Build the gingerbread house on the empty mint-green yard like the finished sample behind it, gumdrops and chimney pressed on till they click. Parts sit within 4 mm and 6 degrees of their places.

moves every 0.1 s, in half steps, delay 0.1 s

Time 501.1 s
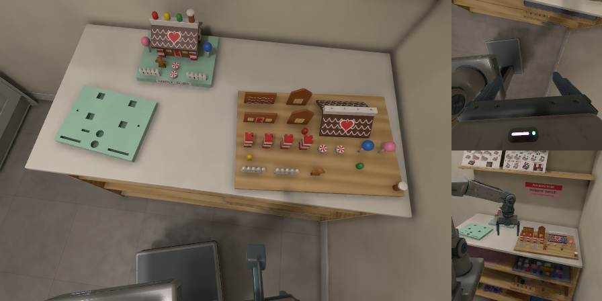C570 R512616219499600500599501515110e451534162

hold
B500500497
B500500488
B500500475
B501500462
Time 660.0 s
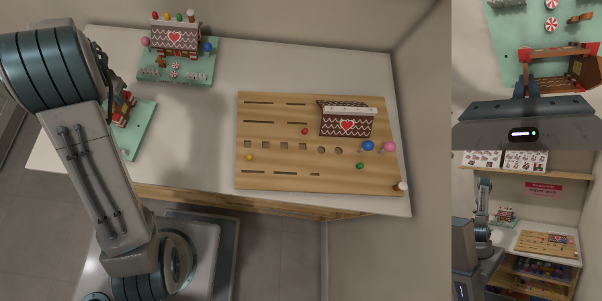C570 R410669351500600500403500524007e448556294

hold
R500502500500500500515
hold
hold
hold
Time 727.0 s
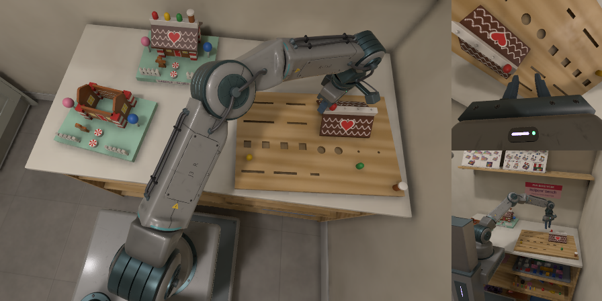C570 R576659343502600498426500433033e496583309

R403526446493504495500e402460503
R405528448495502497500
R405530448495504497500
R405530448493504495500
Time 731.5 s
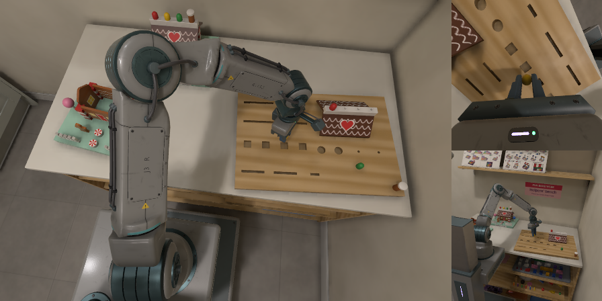C570 R551672325513599490445499416020e470571308

R594468548500470500500
R593470547502470499500
R594470545502470499500
R596474547500470500500
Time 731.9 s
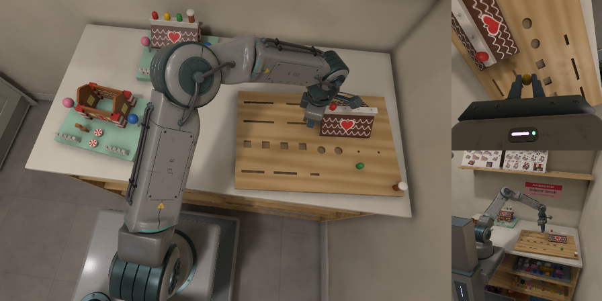C570 R571665335515599494465499406020e486576309

R596478550500470500500
R593486547502472499500
R585496543502474499500
R561514532503480500500
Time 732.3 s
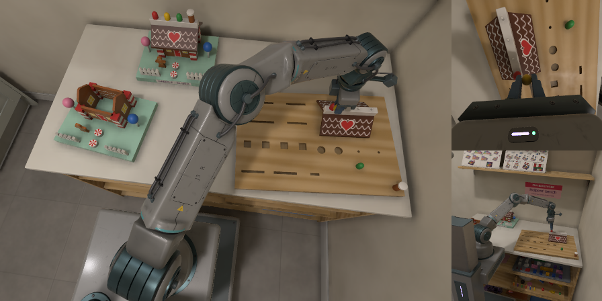C570 R592660345517599497486499401020e506587306

R538526520503488500500
R518524511502494499500
R505516506
R498510501
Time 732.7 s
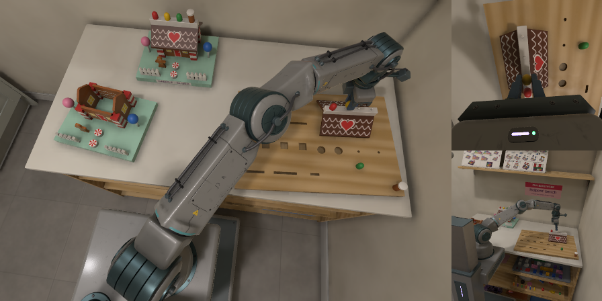C570 R602664350517599499497500400020e518598304

hold
R500500500
hold
hold
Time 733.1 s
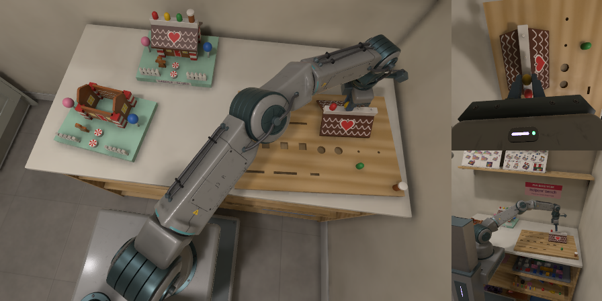C570 R602665350517598499497500400020e517599304

hold
R501504502
R503510503
R503512503
R501512502
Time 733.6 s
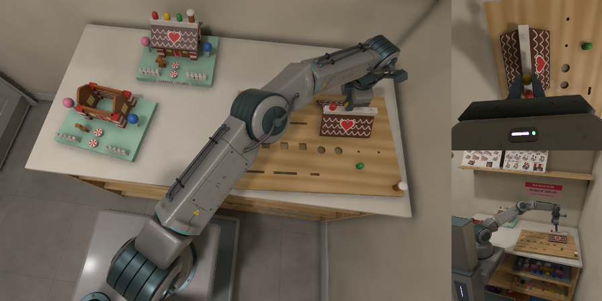C570 R602666350517599499497500400020e518600304

R500514500
R500518500
R500526500
R500532500
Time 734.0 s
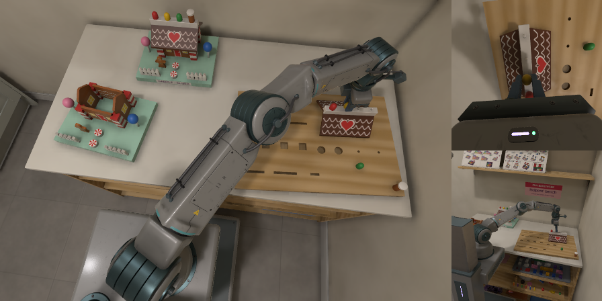C570 R602667350518598500497500400020e518601304

R500532500500500503500
R499524498
R496508501
R496500501
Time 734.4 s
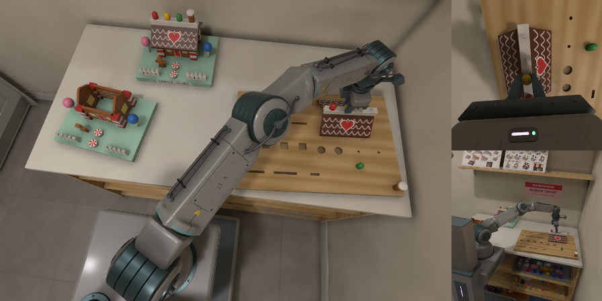C570 R603670350518598499497500400020e519602304

R496496501
R498492501
R500492500
hold
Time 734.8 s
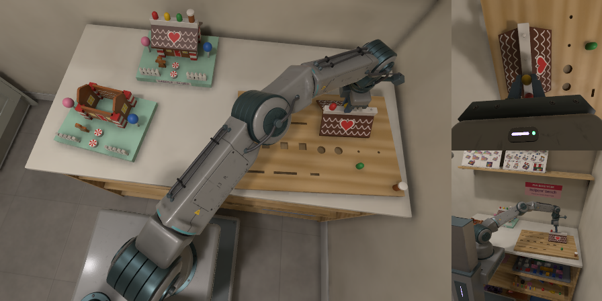C570 R602669350517599500497500400020e518601304

hold
hold
R497482500
R492462497
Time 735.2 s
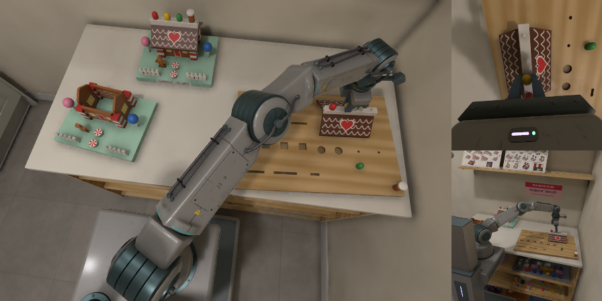C570 R602668350517599499497500400020e518601304

R469452485499500496500e446440514
R442458473499500493500e408414521
R422484467499500490500
R415518460499500490500
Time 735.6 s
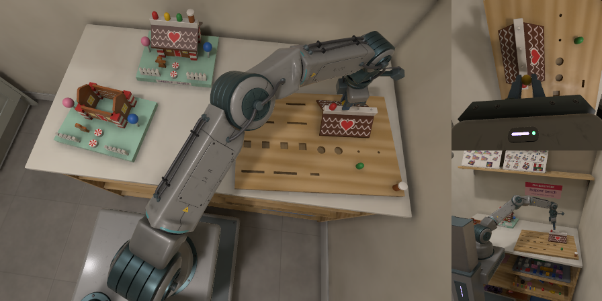C570 R593660347520598500497501400020e508589306

R417544458498500491500
R422556462499500493500
R434566470499500493500
R451570476
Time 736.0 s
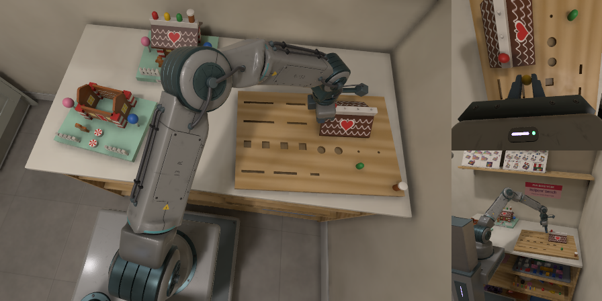C570 R576670338527596500497501400020e489577308

R470564486499500498500
R488552492
R496536498
R499520498
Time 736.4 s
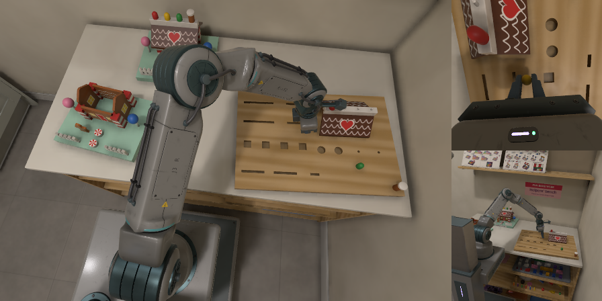C570 R570682336528596499497500400020e485578310

R500508500
R500504500
hold
hold
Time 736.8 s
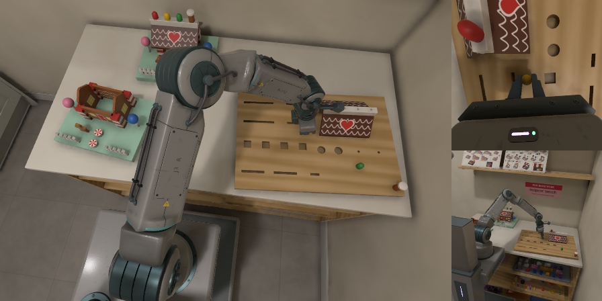C570 R570684336528596499497500400020e486579311

hold
R500508500
R500516500
R500518500
R500516500
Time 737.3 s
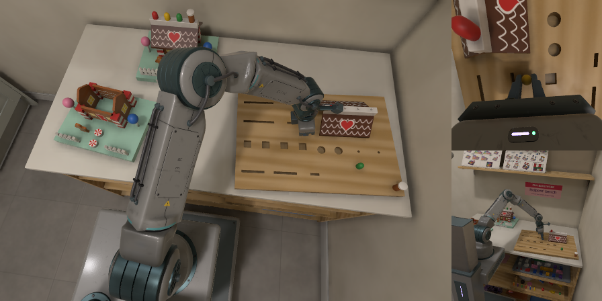C570 R570686336528596499497500400020e486580311

R500512500
R500508500
R500504500
hold
hold
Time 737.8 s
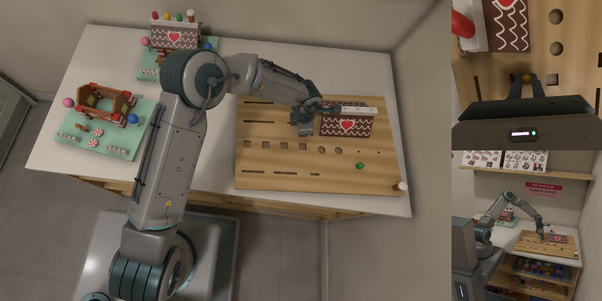C570 R570688336528596499497500400020e487582312

R500504500500500500513
hold
hold
hold
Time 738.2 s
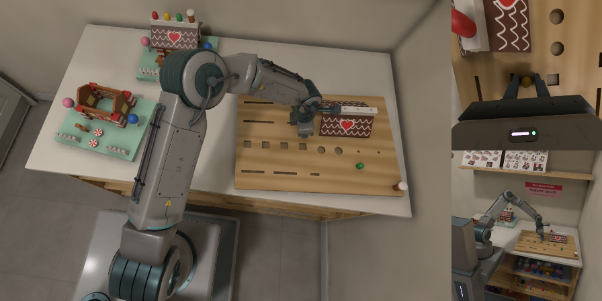C570 R570688336528596500497500400032e487582312

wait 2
R496502498500500506500
R493502498500500513500
R492502499502500517500
R491502502500500516500
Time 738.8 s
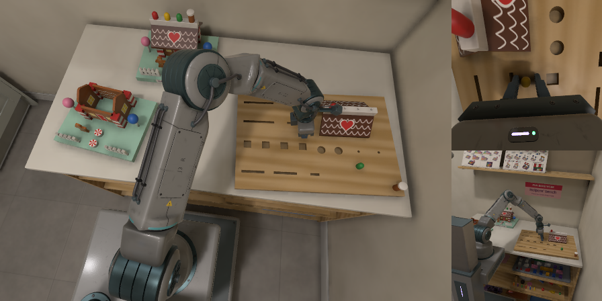C570 R570688336524597500497500400032e489581311

R494502502501500510500e507508502
hold
R498500501
R500500500500500500467
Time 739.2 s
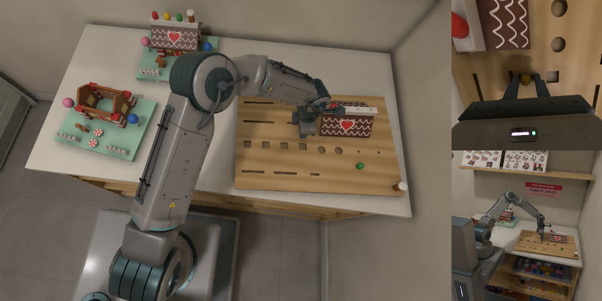C570 R569689336517599500497500400033e491582311

R500500500
hold
hold
hold
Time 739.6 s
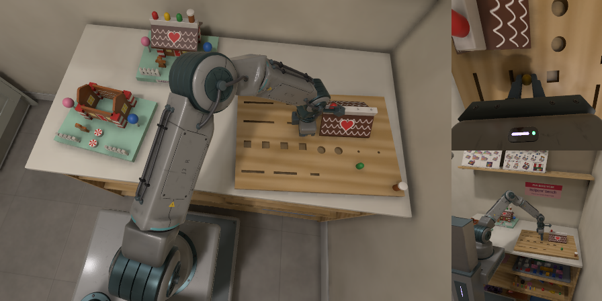C570 R569689336517599500497500400019e491582311

hold
R500496500
R500492500
R500484500
R500476500
R504458502
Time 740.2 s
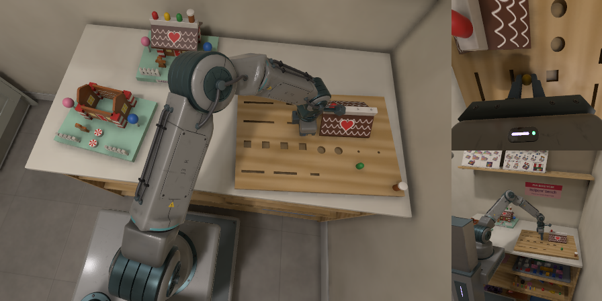C570 R569687336517599500497501400019e490581310

R511440504500498500500
R528428511500494500500
R544424517500490500500
R559432523498488501500
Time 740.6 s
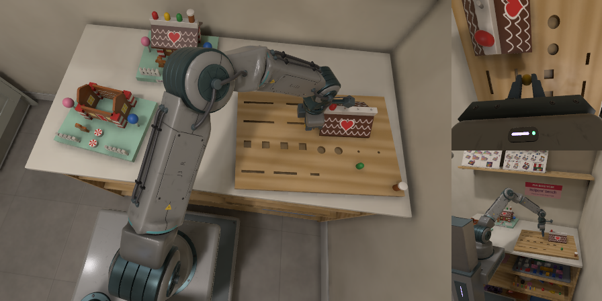C570 R571675338517599500500501400019e490577308

R569444528500484500500
R577458531500482500500
R581468533500482500500
R578484533500482500500
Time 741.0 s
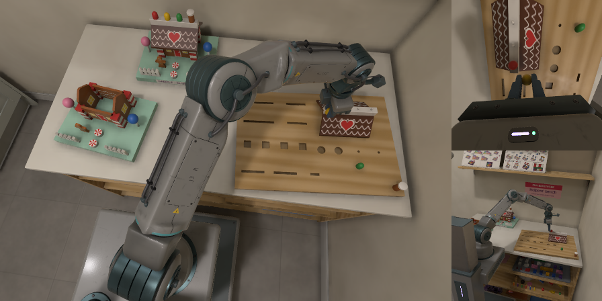C570 R586662343516599502510500401019e501580305

R570498529502484499500
R547516520502488499500
R526528512502494499500
R508526506
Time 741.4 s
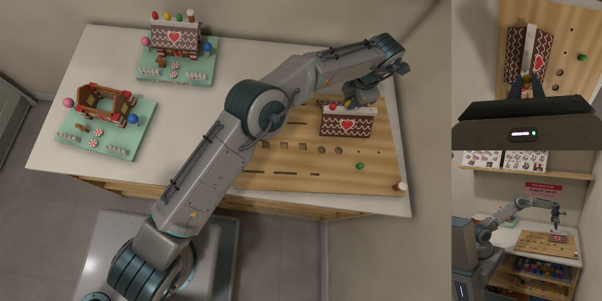C570 R600662349516599503521500402019e516592302

R501518502
hold
R500502500
hold
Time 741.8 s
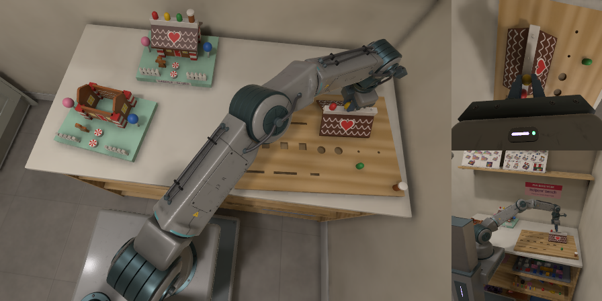C570 R601666349517599504522500402019e517595303

R500502500
hold
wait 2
R498502501
R500506503
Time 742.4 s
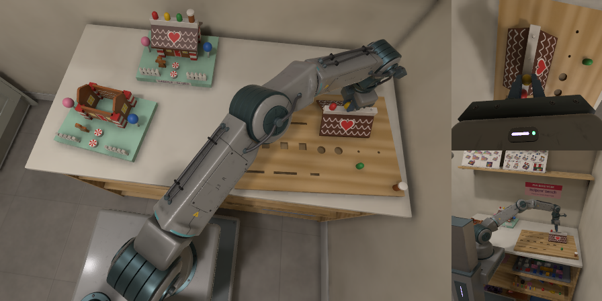C570 R601666350517599504522500402019e517596303

R500512503
R500514500
hold
hold
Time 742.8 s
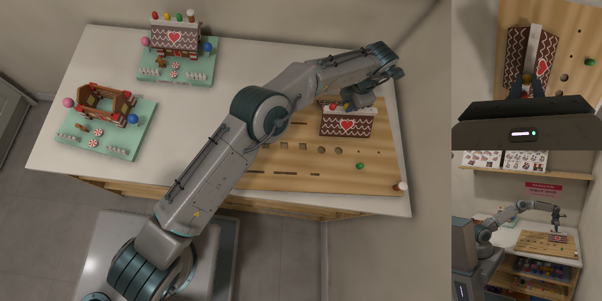C570 R601668350517599504522500402019e517597303

hold
R500506500
R501514502
R501518502
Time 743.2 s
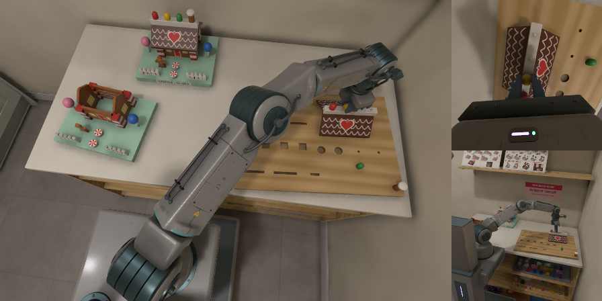C570 R601669350517599504522500403019e517597303

R501518502
R501520502
R501518502
R500512500
